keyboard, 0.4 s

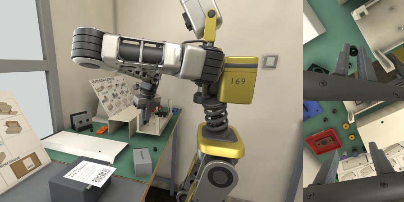R 39 98 1069, -12 99 6, -47 -1 -88, 53. L -26 251 685, -10 98 18, 87 0 49, 14. Base. Camera 368, 0 23 97, 100 -2 0

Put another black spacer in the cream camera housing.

R> a6 f57 w79 i2 e5 j3 x20 L> d5 r3 w50 q32 x5
